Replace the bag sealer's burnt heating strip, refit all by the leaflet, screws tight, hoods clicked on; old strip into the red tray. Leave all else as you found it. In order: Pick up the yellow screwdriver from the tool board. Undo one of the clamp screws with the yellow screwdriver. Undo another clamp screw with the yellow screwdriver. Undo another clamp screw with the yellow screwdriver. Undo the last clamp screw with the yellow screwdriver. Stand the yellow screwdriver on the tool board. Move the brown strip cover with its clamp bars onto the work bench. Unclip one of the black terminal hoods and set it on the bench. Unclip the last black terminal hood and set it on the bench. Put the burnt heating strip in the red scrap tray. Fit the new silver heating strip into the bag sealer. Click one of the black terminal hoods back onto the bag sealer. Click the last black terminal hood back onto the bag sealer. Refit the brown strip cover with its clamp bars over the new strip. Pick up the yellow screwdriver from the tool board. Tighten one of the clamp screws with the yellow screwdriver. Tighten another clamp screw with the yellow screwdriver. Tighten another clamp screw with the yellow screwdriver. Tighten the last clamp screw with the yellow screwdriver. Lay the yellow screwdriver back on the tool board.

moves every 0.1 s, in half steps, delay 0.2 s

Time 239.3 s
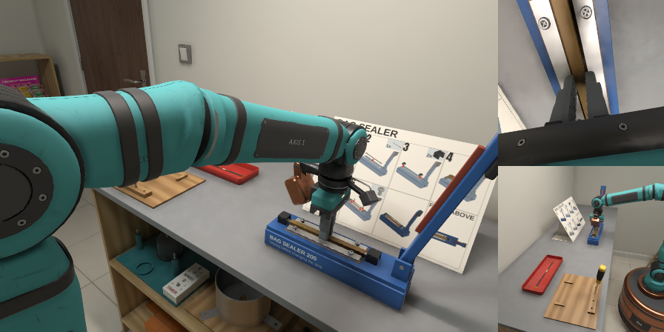C524 R544610395500600500439500421019

R496494498
R496486498
R499474498
R499454498
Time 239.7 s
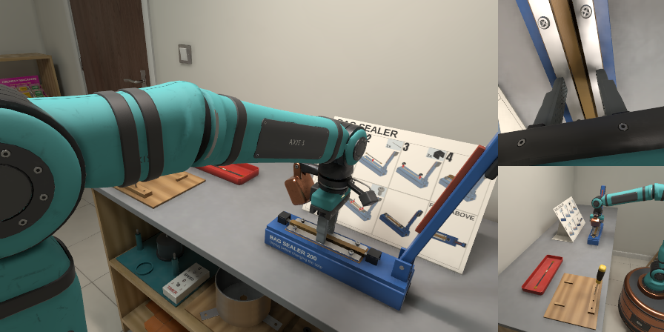C524 R544610395499600500439499421038

R499438498
R497436500
R497450500
R497468500
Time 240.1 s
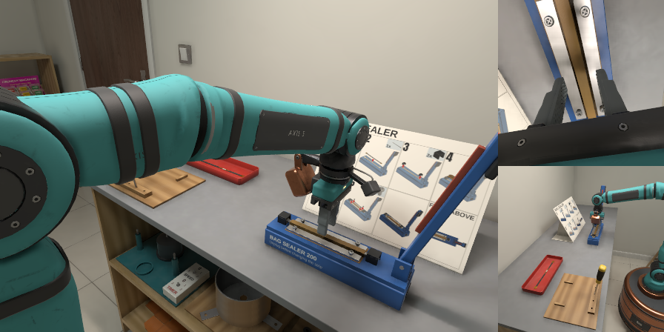C524 R544601395500600500439500421038

R499484498
hold
hold
hold
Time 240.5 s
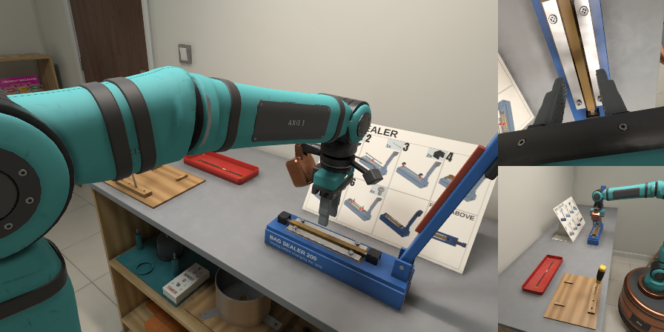C524 R544598395499600500439500421038

R497486500
R497470500
R497442500
R499416498
R499396498
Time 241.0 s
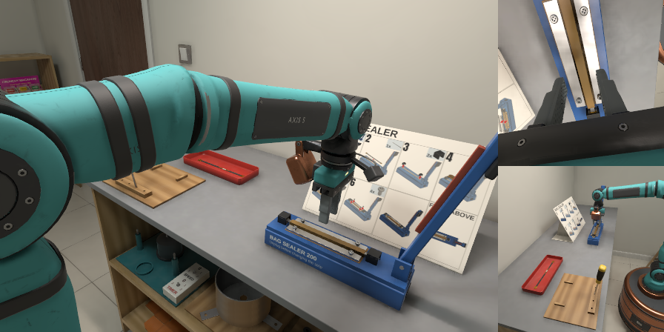C524 R544594395499600500439500421038

R497386500
R491386502500498500500
R482396506502496499500
R461420515502490499500
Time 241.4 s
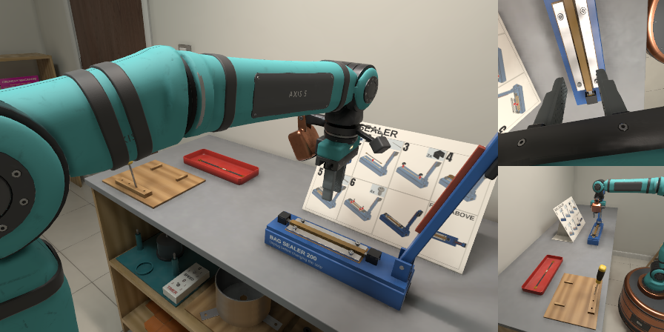C524 R544579395500600500439500421038

R436446528500484497500
R406470541500476497500
R383484552502470496500
R367492560502466496500
